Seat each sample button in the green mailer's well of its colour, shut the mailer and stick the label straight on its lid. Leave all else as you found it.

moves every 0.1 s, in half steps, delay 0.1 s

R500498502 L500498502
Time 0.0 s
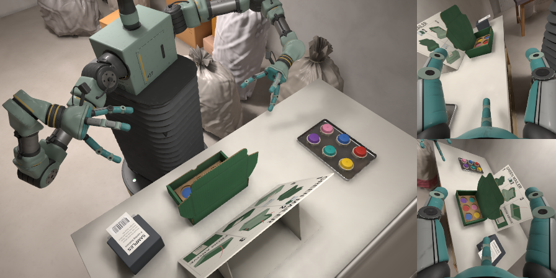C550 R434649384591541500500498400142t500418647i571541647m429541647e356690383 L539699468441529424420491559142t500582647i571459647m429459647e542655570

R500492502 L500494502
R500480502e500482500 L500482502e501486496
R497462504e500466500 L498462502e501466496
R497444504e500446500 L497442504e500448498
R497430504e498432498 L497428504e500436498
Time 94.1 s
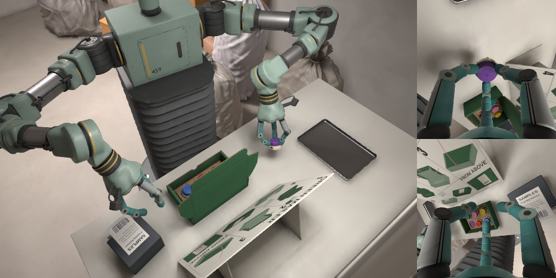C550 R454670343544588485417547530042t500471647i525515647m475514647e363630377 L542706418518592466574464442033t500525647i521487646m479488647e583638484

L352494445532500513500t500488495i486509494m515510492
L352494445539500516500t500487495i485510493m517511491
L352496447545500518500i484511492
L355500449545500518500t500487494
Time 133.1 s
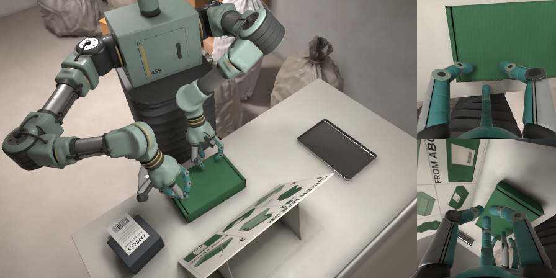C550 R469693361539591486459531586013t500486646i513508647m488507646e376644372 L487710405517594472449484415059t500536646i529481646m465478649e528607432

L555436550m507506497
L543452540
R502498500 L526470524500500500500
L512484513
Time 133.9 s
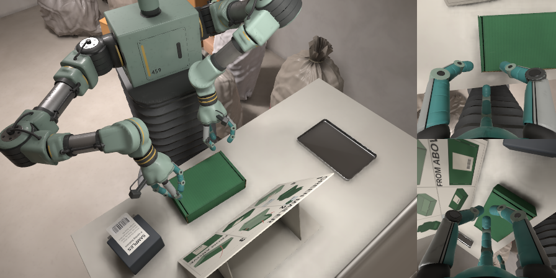C550 R466692361539591483459533585013t500486646i513508647m488507646e374643373 L497699414517594471449483415056t500536646i531482646m468482647e538596443

hold
hold
R502496502 L502498502
L504498503e500498502
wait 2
L501498504
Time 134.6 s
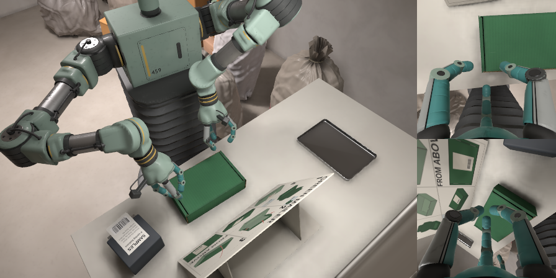C550 R466691361539591483459533585013t500486646i513508647m488507646e374643372 L497699414517594471449483415056t500536646i531482646m468482647e537596443

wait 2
R480502498495500505500t500492500i506503500m493504501 L505496503497494504500
R457506493487498512500t500483500i514508500m486508501 L511494504494486509500
R425510486479496520500t500484500m486508500 L519492506489474514500
R403514484474494525500 L523490507486466520500
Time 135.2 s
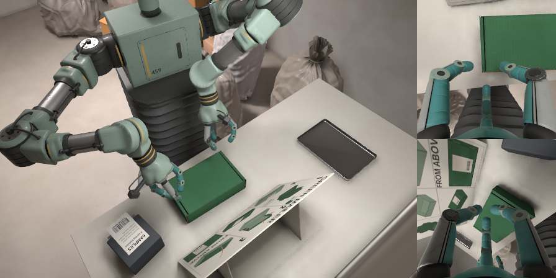C550 R464692360537591481458534584025t500479647i517510647m483510647e372643373 L498698414517594470452482414056t500536646i531482646m468482647e539596444

R391516482472490529500 L525490507485462521500
R386518480472486529500i502501500 L525490507485460521500
R380518479473480523500 L525490507485458521500
R376518476478476516500 L527490506487456522500e550520533
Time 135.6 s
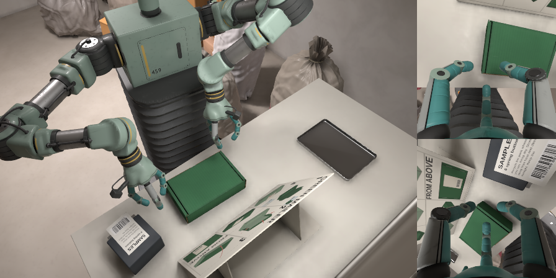C550 R448695357526592470449539577046t500469647i526516647m473516646e363640376 L501697414513593466470471409056t500536646i531482646m468482647e547599448

R372518475485472503500 L525492505487456522500
R377518474493472492500 L525492505489456522500
R390516479500476488500 L525494507490456520500
R412512482503482486500 L527492506490456520500
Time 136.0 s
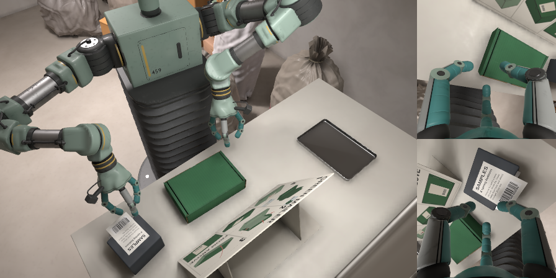C550 R429698353526590465438544565047t500469647i527516647m473516646e345642386 L505696415510592463496463407056t500536646i531482646m468482647e554602453

R445506489502488490500 L527494506490456518500
L529494506492454519500
L529494506492454519500
L531494508492454517500e529518527
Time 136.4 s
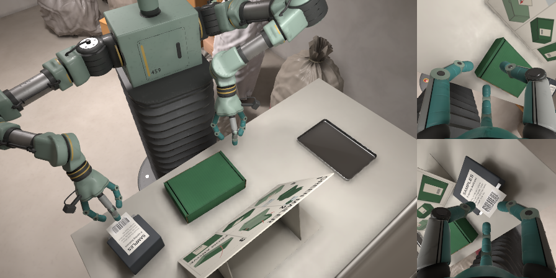C550 R418700350534589468435547560047t500469647i527516647m473516646e334644396 L509695415510591461522459411056t500536646i531482646m468482647e561606457

L531494508492454517500e525516526
L531492510495456515500
L529492508496460511500
L523494507496468509500
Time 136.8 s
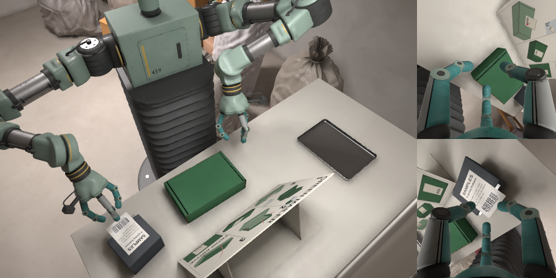C550 R418700350534588468435547560047t500469647i527516647m473516646e333644397 L514695416511591460546459421056t500536646i531482646m468482647e565609462

L517496506497478505500
hold
hold
hold
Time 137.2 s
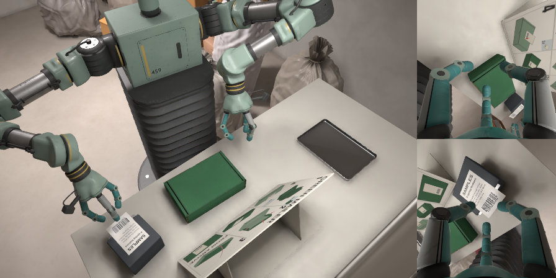C550 R418700350534588468435547560047t500469647i527516647m473516646e333644397 L517694416513591460559460429056t500536646i531482646m468482647e568610464

hold
R494520507
R489544512
R487562514500498500500
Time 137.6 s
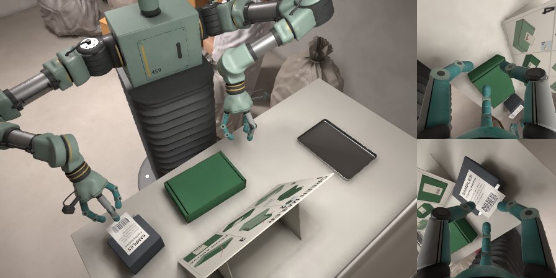C550 R418701350534588468435547560047t500469647i527516647m473516646e333644397 L517694416513591460559460430056t500536646i531482646m468482647e568610464

R490564510
R497554505e505510495
R505542497
R515524489
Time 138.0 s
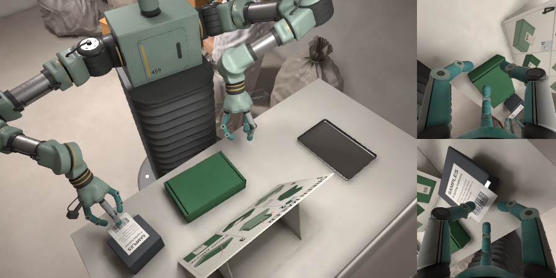C550 R416711351535588469435547560047t500469647i527516647m473516646e332647398 L517694416513591460559460430056t500536646i531482646m468482647e568610464

R524510483
R526494481
R527482479
R522468482
